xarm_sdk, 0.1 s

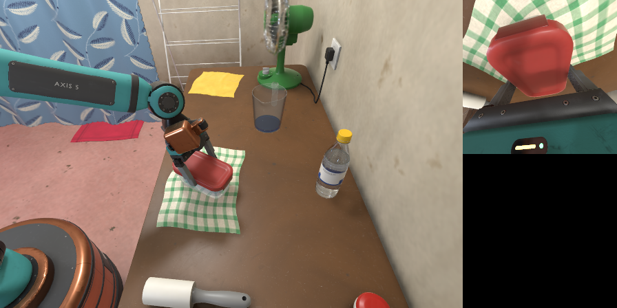R 745 208 71, 32 -17 -93, 47 88 0, 97. Camera 865 -279 601, -5 72 -70, 100 2 -5
arm.set_servo_cartesian([745.4, 207.7, 71.2, 180.0, 21.4, 151.9])
arm.set_gripper_position(750)

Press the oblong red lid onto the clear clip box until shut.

arm.set_servo_cartesian([744.6, 208.6, 65.4, 180.0, 25.5, 151.9])
arm.set_gripper_position(673)
